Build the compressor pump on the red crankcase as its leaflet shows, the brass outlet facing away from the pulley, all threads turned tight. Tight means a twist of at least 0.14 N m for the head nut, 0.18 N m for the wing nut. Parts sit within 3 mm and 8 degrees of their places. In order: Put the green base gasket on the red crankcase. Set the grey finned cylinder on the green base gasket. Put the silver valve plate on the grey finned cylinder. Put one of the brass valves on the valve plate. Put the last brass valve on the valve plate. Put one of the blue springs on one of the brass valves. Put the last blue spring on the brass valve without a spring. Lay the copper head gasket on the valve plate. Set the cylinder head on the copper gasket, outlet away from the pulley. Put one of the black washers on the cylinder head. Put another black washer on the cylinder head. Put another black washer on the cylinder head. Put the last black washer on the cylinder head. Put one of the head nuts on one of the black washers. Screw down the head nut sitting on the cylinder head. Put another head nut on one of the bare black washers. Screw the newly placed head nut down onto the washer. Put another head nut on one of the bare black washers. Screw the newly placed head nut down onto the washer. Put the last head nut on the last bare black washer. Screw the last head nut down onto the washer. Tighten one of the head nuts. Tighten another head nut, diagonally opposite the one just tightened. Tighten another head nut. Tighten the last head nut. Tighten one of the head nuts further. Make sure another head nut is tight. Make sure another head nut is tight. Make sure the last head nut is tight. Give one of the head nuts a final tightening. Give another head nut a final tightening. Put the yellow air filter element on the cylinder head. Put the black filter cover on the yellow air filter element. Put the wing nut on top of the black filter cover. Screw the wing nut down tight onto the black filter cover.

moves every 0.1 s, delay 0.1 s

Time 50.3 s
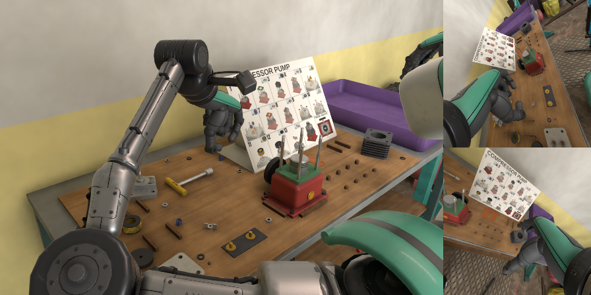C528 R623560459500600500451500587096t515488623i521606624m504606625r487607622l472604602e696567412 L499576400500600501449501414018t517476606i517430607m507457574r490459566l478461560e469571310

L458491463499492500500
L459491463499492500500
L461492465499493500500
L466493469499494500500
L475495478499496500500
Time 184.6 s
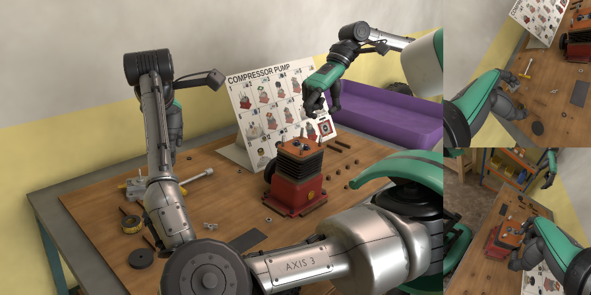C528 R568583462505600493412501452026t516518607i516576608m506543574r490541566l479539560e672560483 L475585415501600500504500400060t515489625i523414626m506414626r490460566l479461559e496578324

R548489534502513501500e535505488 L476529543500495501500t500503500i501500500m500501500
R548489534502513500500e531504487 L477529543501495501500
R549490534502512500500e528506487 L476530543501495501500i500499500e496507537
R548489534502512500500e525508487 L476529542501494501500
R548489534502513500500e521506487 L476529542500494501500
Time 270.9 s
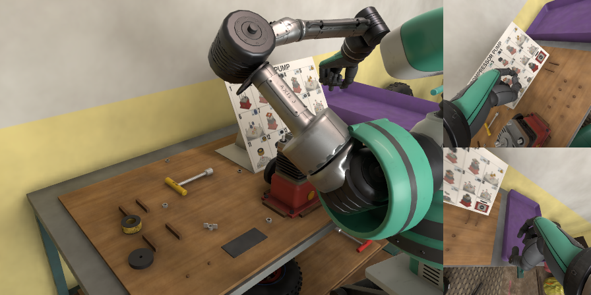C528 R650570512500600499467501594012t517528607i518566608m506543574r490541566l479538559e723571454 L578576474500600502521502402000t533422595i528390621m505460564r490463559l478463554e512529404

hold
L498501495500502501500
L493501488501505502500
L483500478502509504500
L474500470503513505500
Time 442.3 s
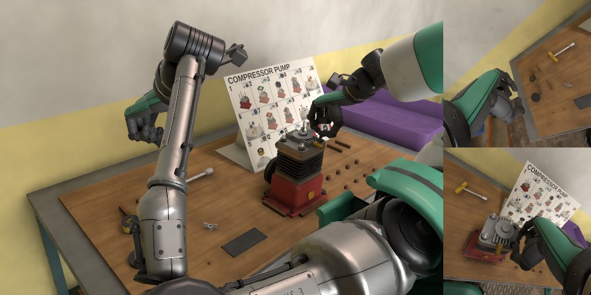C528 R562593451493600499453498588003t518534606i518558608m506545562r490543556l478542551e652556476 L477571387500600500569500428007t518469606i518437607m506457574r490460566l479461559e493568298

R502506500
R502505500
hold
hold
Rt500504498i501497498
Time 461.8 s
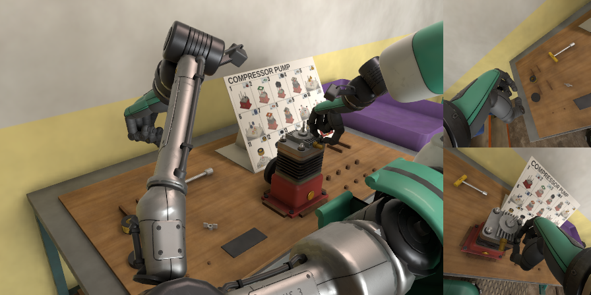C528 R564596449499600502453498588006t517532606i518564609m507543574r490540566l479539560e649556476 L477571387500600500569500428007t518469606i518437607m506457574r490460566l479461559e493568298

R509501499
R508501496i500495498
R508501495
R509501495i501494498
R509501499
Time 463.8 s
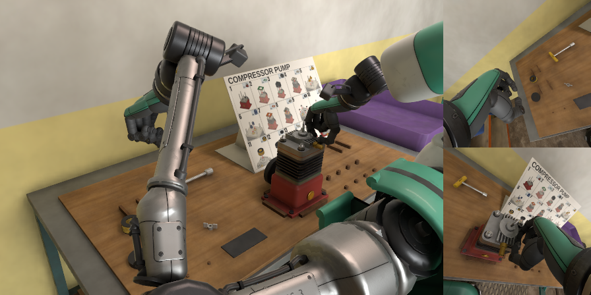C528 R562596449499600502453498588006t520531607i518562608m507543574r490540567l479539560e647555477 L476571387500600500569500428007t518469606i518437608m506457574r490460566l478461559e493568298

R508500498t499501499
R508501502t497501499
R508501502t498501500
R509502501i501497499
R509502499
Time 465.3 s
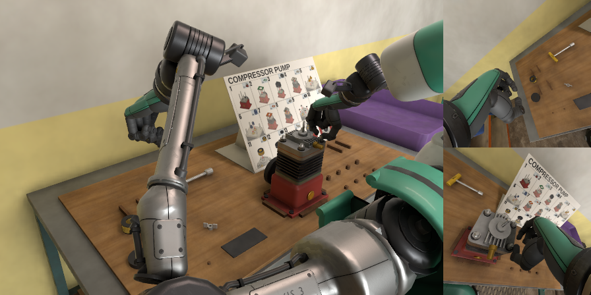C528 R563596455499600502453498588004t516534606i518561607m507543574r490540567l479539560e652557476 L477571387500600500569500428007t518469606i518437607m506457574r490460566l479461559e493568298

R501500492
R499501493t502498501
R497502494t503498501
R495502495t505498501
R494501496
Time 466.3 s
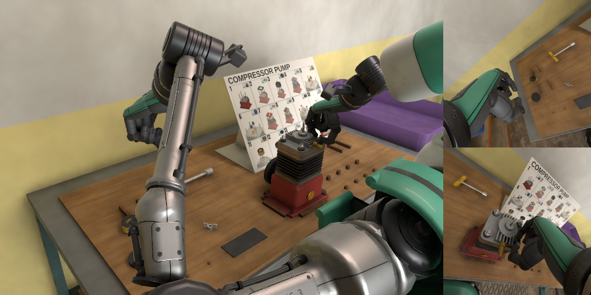C528 R562596451499600502453498588006t522531607i518561607m507543574r490540567l479539560e649556477 L476571387500600500569500428007t518469606i518437607m506457574r490460566l479461559e493568298

Rt496501499
hold
Rt498500500
hold
hold
hold
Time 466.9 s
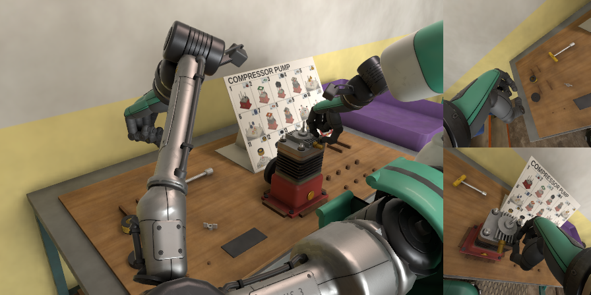C528 R563596451499600502453498588005t518532606i518561607m507543574r490540567l479539560e649556477 L477571387500600500569500428007t518469606i518437607m506457574r490460566l479461559e493568298

Rt500499500i500501500
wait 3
R502499500
R502496500
R502491500
R502487501
R502486501
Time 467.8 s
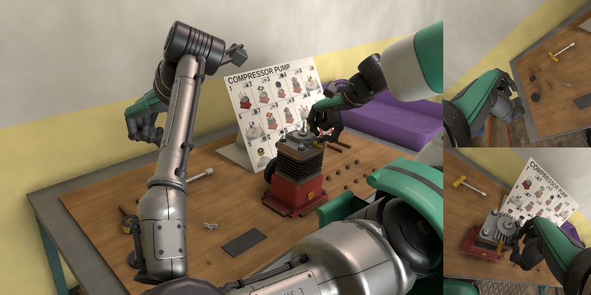C528 R563594450499600502453498588006t518532606i518562608m507543574r490540567l479539560e649555476 L477571387500600500569500428007t518469606i518437607m506457574r490460566l479461559e493568298

R502488500
R502493500
R501497500
hold
hold
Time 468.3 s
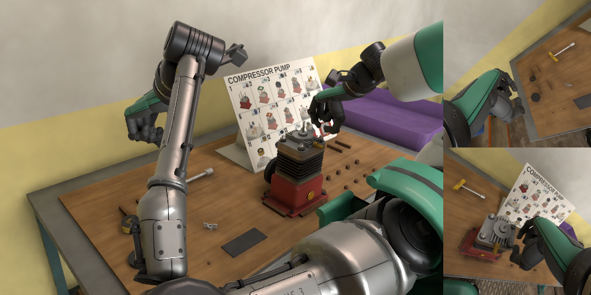C528 R563589451499600502453498588006t518532606i518562608m507543574r490540567l479539560e649554476 L477571387500600500569500428007t518469606i518437607m506457574r490460566l479461559e493568298

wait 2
B497497500
B489490500
B480482500
B473476500
B472476499
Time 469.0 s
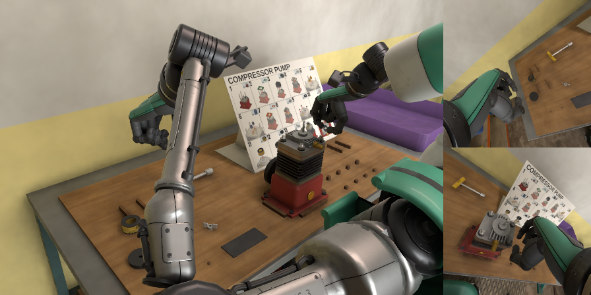C528 R569590450499600501453498588006t518532606i518562608m507543574r490540567l479539560e658553475 L483572386501600500569499428007t518469606i518437607m506457574r490460566l479461559e503568297

B478481499
B489491499
hold
hold
hold
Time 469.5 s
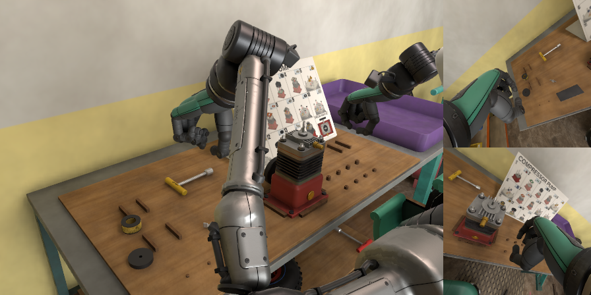C528 R579589448499600502453498588006t518532606i518562608m507543574r490540567l479539560e666553473 L493571385500600500569500428007t518469606i518437607m506457574r490460566l479461559e510568295

hold
hold
hold
hold
hold
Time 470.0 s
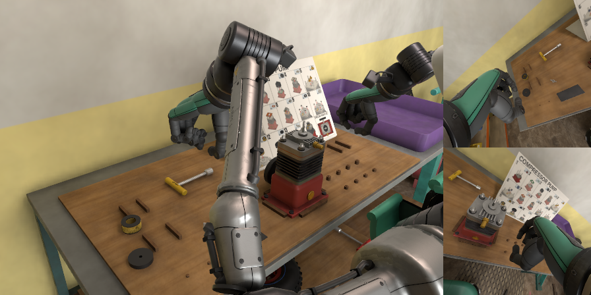C528 R580589448499600502453498588006t518532606i518562608m507543574r490540567l479539560e666553473 L494571384500600500569500428007t518469606i518437607m506457574r490460566l479461559e510568295

hold
hold
R501500501499498501500
R497501502499496502500
R493501505498492504500
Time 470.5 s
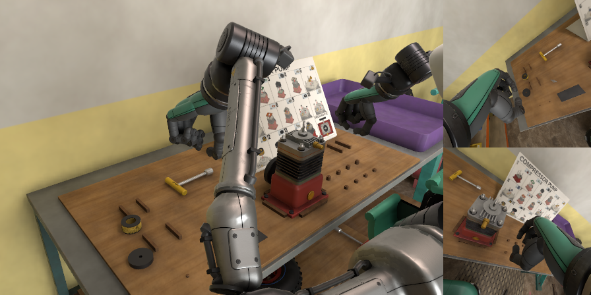C528 R579589448498600501452498587006t518532606i518562608m507543574r490540567l479539560e667554473 L494571384500600500569500428007t518469606i518437607m506457574r490460566l479461559e510568295

R490500507496489505500
R488499509494485506500
R485499510494483507500
R484500510494483507500
R484500510494483507500
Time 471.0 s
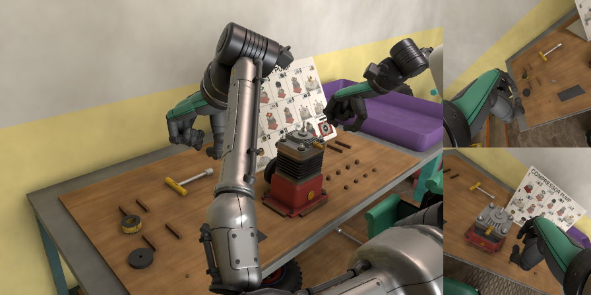C528 R572589452490599492433500574006t518532606i518562608m507543574r490540567l479539560e673561474 L494571384500600500569500428007t518469606i518437607m506457574r490460566l479461559e510568295

R484499511493483507500
R483499511493483507500
R483500511492483506500
R483500511492483506500
R483500511492483505500
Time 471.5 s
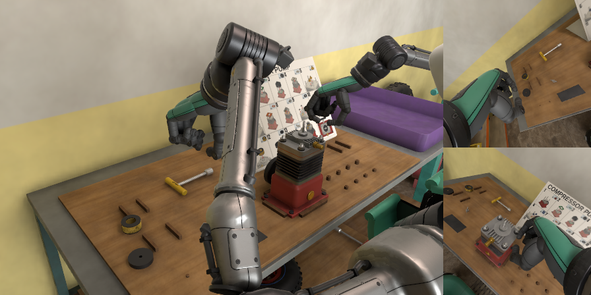C528 R562588456485596475414500551006t518532606i518562608m507543574r490540567l479539560e674567475 L493571384500600500569500428007t518469606i518437607m506457574r490460566l479461559e510568295

R483500511492483505500e479507505
R484500510492485505500e477505504
R487502509493487504500
R492505505496491503500
R498512502498496501500
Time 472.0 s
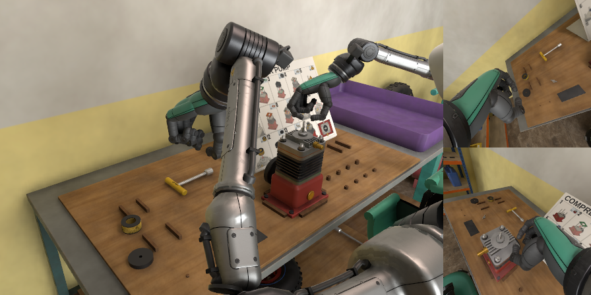C528 R553588461488590459404499527006t518532606i518562608m507543574r490540567l479539560e667571476 L493571384500600500569500428007t518469606i518437607m506457574r490460566l479461559e510567295

R500508500499499501500
hold
R502501500
hold
hold
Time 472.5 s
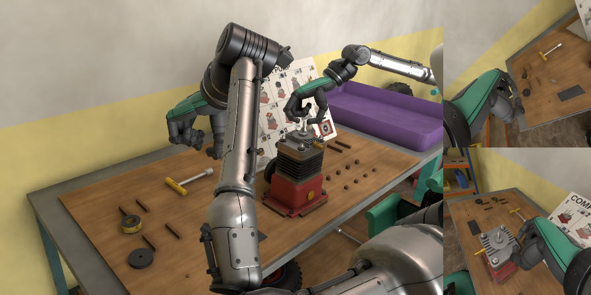C528 R553591461488590458403498525006t518532606i518562608m507543574r490540567l479539560e667572476 L493571384500600500569500428007t518469606i518437607m506457574r490460566l479461559e510567295

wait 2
R502504500e489505503 Le499508501
R502507500
R502512501
R501509501501499500500
R503512499
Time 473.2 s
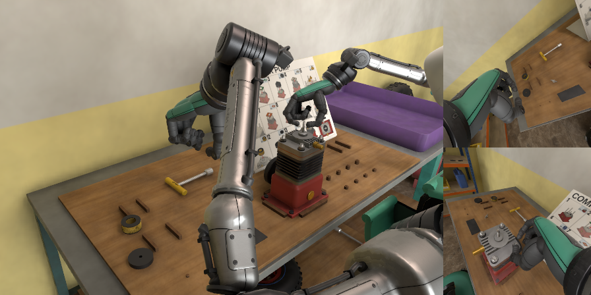C528 R553594461488590458403498524006t518532606i518562608m507543574r490540567l479539560e667575477 L493571385500600500569500428007t518469606i518437607m506457574r490460566l479461559e510569296

R502509499
R502506500
hold
hold
hold
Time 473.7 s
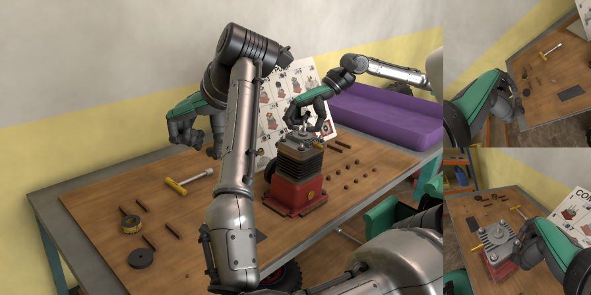C528 R553596461488590458403499524006t518532606i518562608m507543574r490540567l479539560e668576477 L493571384500600500569500428007t518469606i518437607m506457574r490460566l479461559e510569296

hold
Rt500505500i500495500
hold
Ri501495500
Rt500498500i500499500
Rt500499499i500498499m500500499r500501498l500500499
R502501499m500500497r500500497l500500498
Rt500501499r500500497l500500497
Ri500498499m500500497r500500497
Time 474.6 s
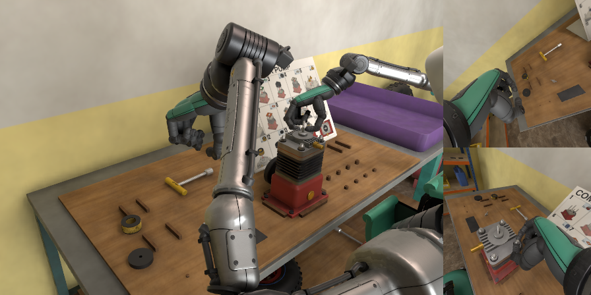C528 R553596461488590458403499524002t518534606i518559608m507544572r490540564l479539558e668576477 L493571384500600500569500428007t518469606i518437607m506457574r490460566l479461559e510569296

hold
Rr500501499
hold
R503502500l500501499
hold
hold
R502502500
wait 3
Rt500505498i501493497
Rt501512494i502487493m500500499r499500499
Rt502519490i504481488m500500497r499500497l500500498
Rt502519489
Ri504480487m500500497r500501497l500501498
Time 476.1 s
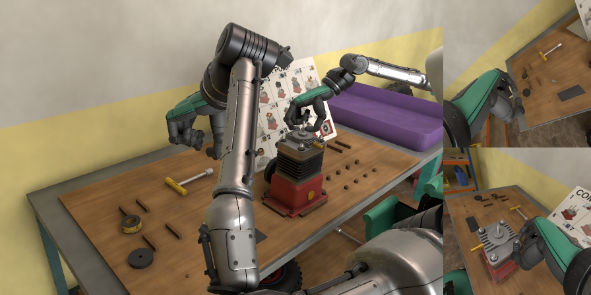C528 R553597461488590458403499524001t518535606i518559608m507544567r490541560l478540554e668576477 L493571384500600500569500428007t518469606i518437607m506457574r490460566l479461559e510569296

R503502499500501500500m500500497l501501498
R503502499499505500500r500501498l500501498
R503502499499509500500
R503502499500512501500m500501499r500501498
R503502499500513501500
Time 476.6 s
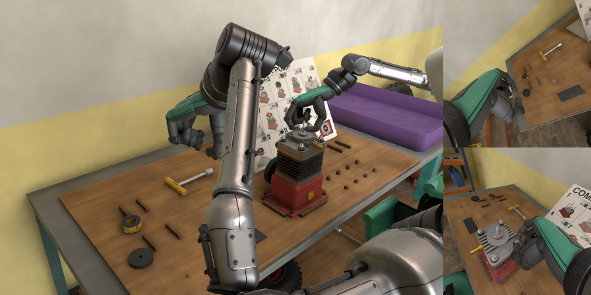C528 R553597461485590459405499532001t518535606i519559608m507544564r490542557l478542552e670575476 L493571384500600500569500428007t518469606i518437607m506457574r490460566l479461559e510569296

R503502499500513500500
R503502499500512500500
R503502499500512500500
R503502499500513500500e494494501
R503502499500513500500
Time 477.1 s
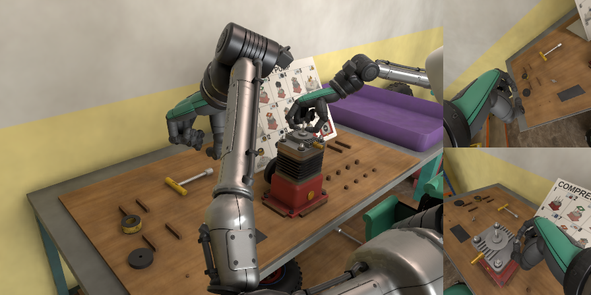C528 R553597461476590463414498552001t517536606i519559609m507544563r490543556l478542551e672574476 L493571384500600500569500428007t518469606i518437607m506457574r490460566l479461559e510569296

R503502499500513500500 L502500500
R503502499499513500500
R503502499499513500500
R503502499500513500500
R503502499500513500500
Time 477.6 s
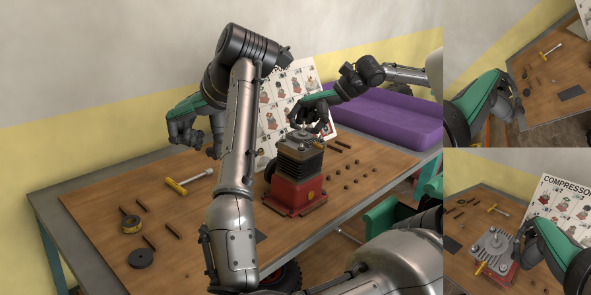C528 R553597461468590469428498569001t517536606i519559609m507544563r490543556l478542551e672572476 L493571384500600500569500428007t518469606i518437607m506457574r490460566l479461559e510569296

R503502500500513500500e487494502
R503502500500513500500
R503502500500513500500
R503503500499512500500t505519489i504479485m500501499
R503503500499508500500
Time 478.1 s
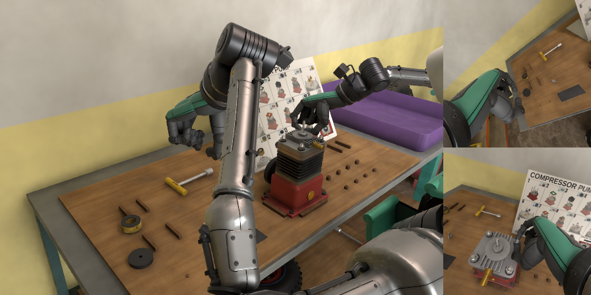C528 R553596461462590477444498583001t516536606i519559609m507545563r490543556l478542551e669570476 L493571384500600500569500428007t518469606i518437607m506457574r490460566l479461559e510569296

hold
R502501500500500500500
hold
hold
L502500500
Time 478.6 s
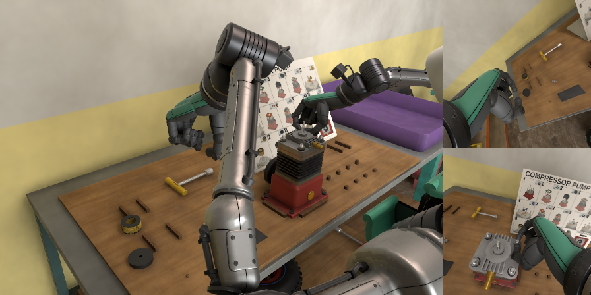C528 R553596461462590478447498585002t516535606i518559609m507545563r490543556l478542551e668570476 L493571384500600500569500428007t518469606i518437607m506457574r490460566l479461559e510569296

hold
Rt505518489i505481486
Rt502509495i502490494
Rt500499500i500499500
Ri500501500
Rt500498500i500502500
Rt500497501i500503500
Rt500498500
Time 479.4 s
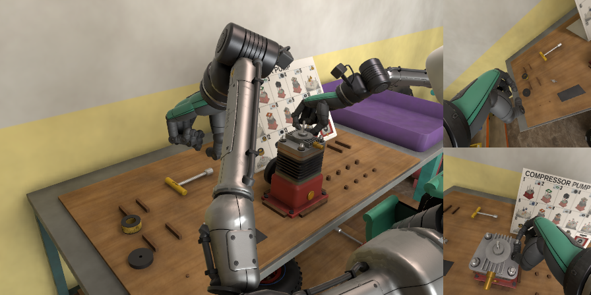C528 R553597461462590478448498585004t516534606i518560609m507545563r490543556l478542551e668570476 L493571384500600500569500428007t518469606i518437607m506457574r490460566l479461559e510569296

Rt500499500
R502500500t500501500i499501500m500499503r500499502l500500501
Rt501500500i500500499m500499506r500497503l501497503
Rr500498506l501499503
Rm500500506r500499504l501498504
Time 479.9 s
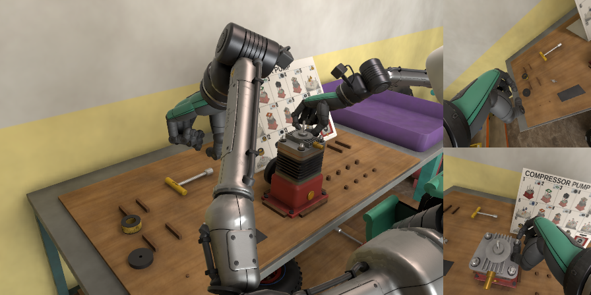C528 R553597461462590478448498585006t517533606i518562608m507544568r490540560l478540554e668570476 L493571384500600500569500428007t518469606i518437607m506457574r490460566l479461559e510569296

Rm500500505r500500503l500499505
Rm500499505r500500502
Rr500500502
Rr500500502l501500501
R502500500r500500502
R502497500r500500502
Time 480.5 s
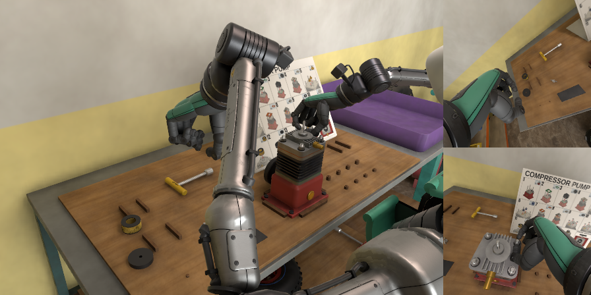C528 R553596461462590478448498585005t517532606i518562608m507543574r490540565l479539559e668570476 L493571384500600500569500428007t518469606i518437607m506457574r490460566l479461559e510569296

R502494500
R502488500
R502485500
R502486500
R501491500
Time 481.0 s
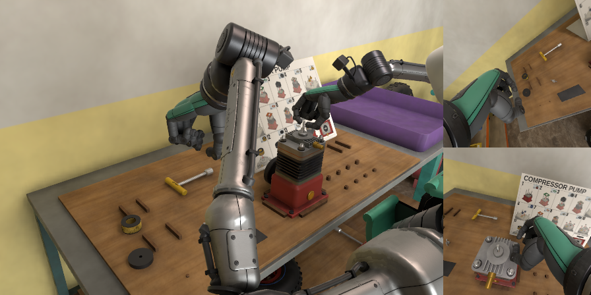C528 R553591461462590478448498585005t517532606i518562608m507543574r490540566l479539559e668568476 L493571384500600500569500428007t518469606i518437607m506457574r490460566l479461559e510569296

hold
hold
hold
R507499502501499500500 L506502504501499500500
R514497505501498499500 L512503509502498499500t500497499i500503499m500500499r500500499
R526494510502495497500 L521506518503496497500t500499500i500501500m500499500r500501500
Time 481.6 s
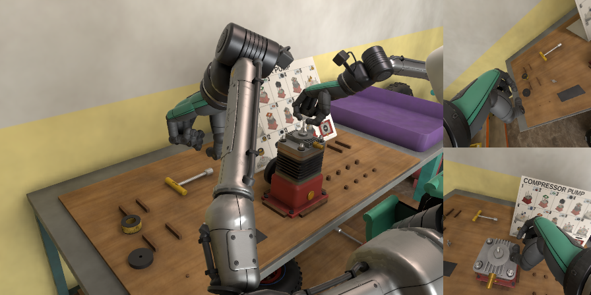C528 R554589461462590479447498585005t517532606i518562608m507543574r490540566l479539559e670568476 L494571385500600501570500429007t518469606i518438607m506457574r490460566l479461559e509568296

R536491515504493495500 L529508526505494496500t500497499i500503499m500500499r500500499
R545489519505491494500 L536511534506492496500t500500501i500499501m500500501r500500501
R549488520505490493500e530498490 L540511537507491495500
R551487521505490492500e530496488 L541512538508491495500t500501501i500499501
R551487521506490492500 L541512538508491495500
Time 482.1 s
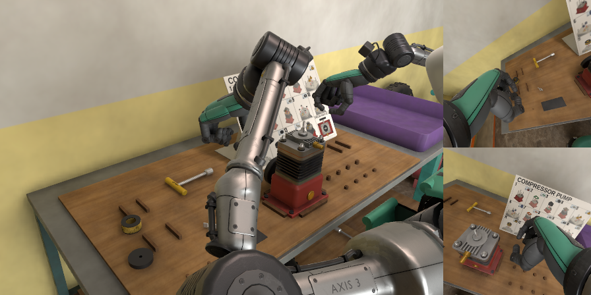C528 R574584470474595481435497576005t517532606i518562608m507543574r490540566l479539559e688568470 L510576401507599510578501438005t518467606i518438608m506457574r490460567l479461559e505562307

R551487521506490493500 L540512538509490495500e494484530
R551488521506490493500 L541513538509490495500r500500499e495483531
R551488521506490493500 L541512538509491495500
R551487521507489493500 L541512538509491496500
R551488520507489493500 L541513538509491496500
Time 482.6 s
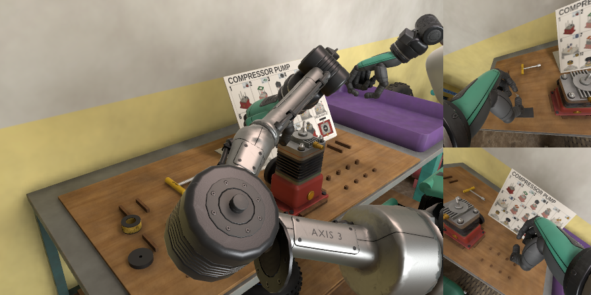C528 R599577481488599488423498564005t517532606i518562608m507543574r490540566l479539559e704570461 L530582420512596526588502452005t518468607i518438608m506457574r490460566l479461559e503552328

R550488520507490494500 L541513537509491496500
R547489519506491495500 L538512535508492496500e506492543
R542490516506492495500 L533512530507493497500e508494537
R531493511504494496500 L522513519505495498500e505498521
R520496507503496497500 L511513508
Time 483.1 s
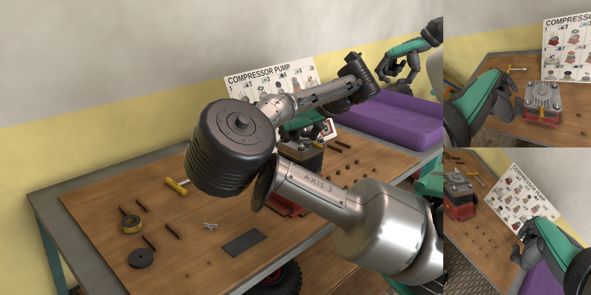C528 R622571491498600498414499550005t517532606i518562608m507543574r490540566l479539559e712572453 L548588438513591540594502465005t518468607i518438608m506457574r490460566l479461559e507546352

R510499503 L504509502
hold
L501501500501500500500
hold
L502500500
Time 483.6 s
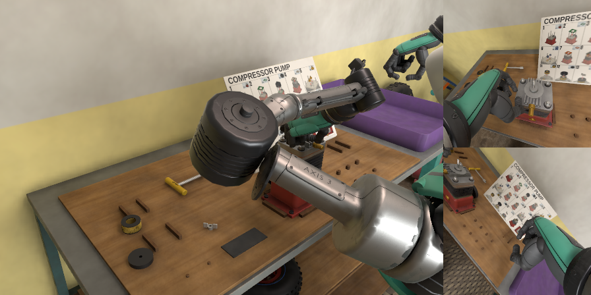C528 R625570492500600500412500548005t517532606i518562608m507543574r490540566l479539559e712572453 L549591439513590542594502466005t518468607i518438608m506457574r490460566l479461559e507547353

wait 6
R502502500
hold
hold
hold
L501504500
L501508499
L501511499
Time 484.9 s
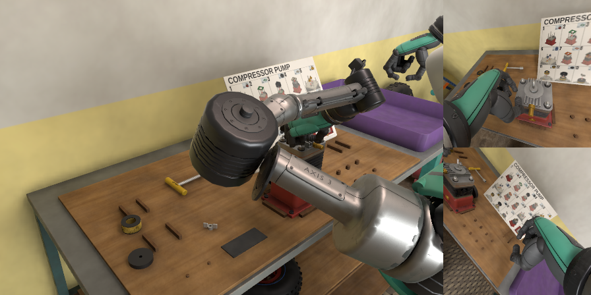C528 R625570492500600500412500548005t517532606i518562608m507543574r490540566l479539559e712572453 L549592439513590542594502466005t518468607i518438608m506457574r490460566l479461559e507547353

L502512499
L502511499
L502509500
L502505500
hold
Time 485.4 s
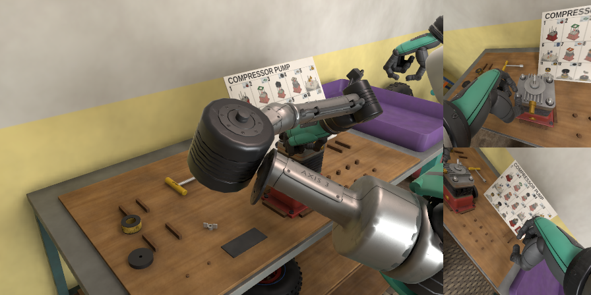C528 R625570492500600500412500548005t517532606i518562608m507543574r490540566l479539559e712572453 L549597439513590542594502466005t518468607i518438608m506457574r490460566l479461559e506549353

hold
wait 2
Lt500495500i501505500
L502501501
Lt500499500i500505500
Lt500500498i499502498m500500499
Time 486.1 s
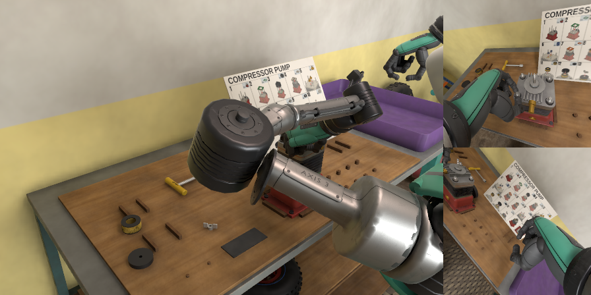C528 R625570492500600500412500548005t517532606i518562608m507543574r490540566l479539559e712572453 L549597439513590542594502466002t517466607i519441609m506457574r490460566l479461559e506549353

Lt501499498i500502498m500500497r500500498l500500499
Lr500500497l500500498
R502501500 Lm500500497l500500497
L502500500t500498499r500499498
hold
hold
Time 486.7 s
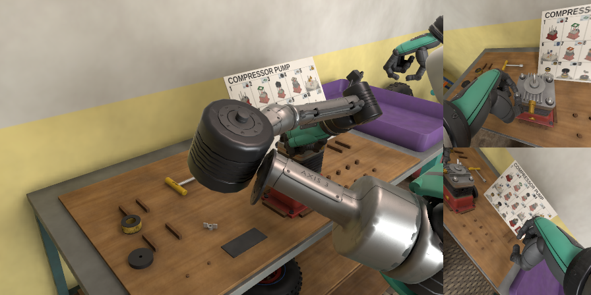C528 R625570492500600500412500548005t517532606i518562608m507543574r490540566l479539559e712572453 L549597439513590542594502466002t518467606i518441608m506456570r490459562l478461556e506549353

hold
L502501500
L502502500
hold
L502502500
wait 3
Lt500496499i501504499m500500499
Lt501490496i502509496r500500499
Lt502483491i503515491m500500497r500499498l501499498
Lt502480488i503519488m500500497r500500497
Lm500500497r500500497l501499498
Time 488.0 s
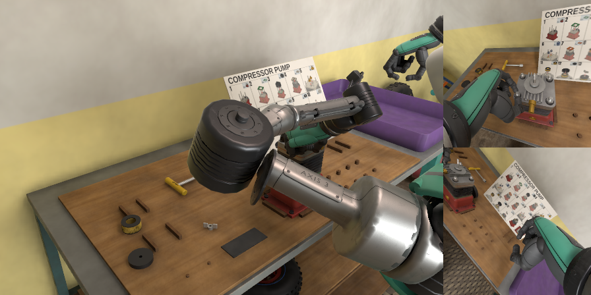C528 R625570492500600500412500548005t517532606i518562608m507543574r490540566l479539559e712572453 L549597439513590542594502466002t518466606i519441608m506456568r490459561l479460555e506550353

Lt502479487m500500497r500499497l500499498
L502502501500504500500r500499497l500500498
L501502501500509500500m500499498l500499498
L501502501500512500500
L501502501499512500500m500499498r499499499l500499499
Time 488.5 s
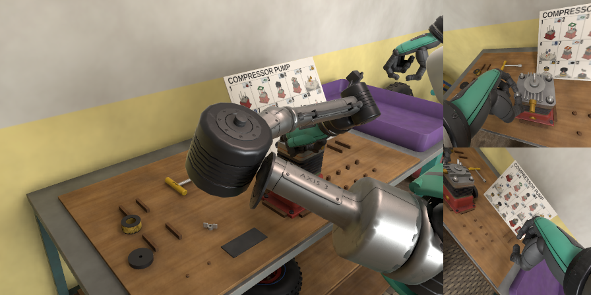C528 R625570492500600500412500548005t517532606i518562608m507543574r490540566l479539559e712572453 L549597439517590541591501459002t519466607i519442608m506456564r490458557l479459552e504551350

L502502501499510501500
L502502501500507501500
L502502501500505500500
L502502501500505500500
L502502501500505500500e497503486
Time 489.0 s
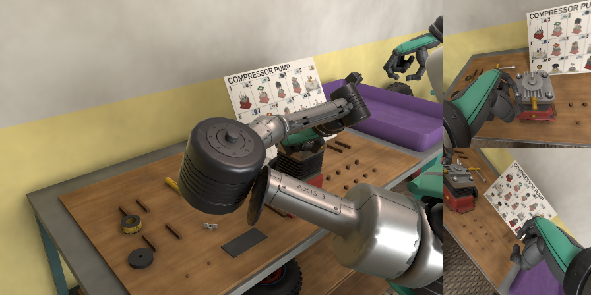C528 R625570492500600500412500548005t517532606i518562608m507543574r490540566l479539559e712572453 L549597439522590538585501447002t519466607i519442608m506455562r490457556l478458551e503553346

L502502501500505500500
L502502501500504500500
L502502501500504500500
L502502501500504500500
L502502501500505501500
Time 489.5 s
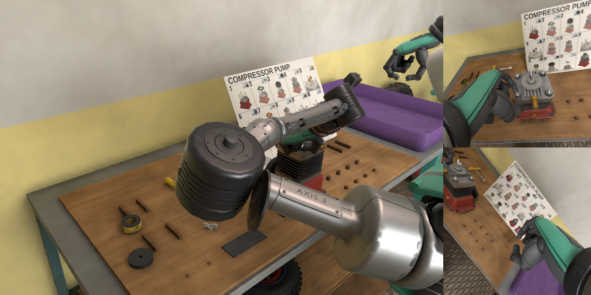C528 R625570492500600500412500548005t517532606i518562608m507543574r490540566l479539559e712572453 L549597439525590536581501441002t519466607i519442608m506455562r490457556l478458551e502554343

L502502501500505501500
L502502501500505500500
L502502501500507500500
L502502501500511500500
L502502501500513500500
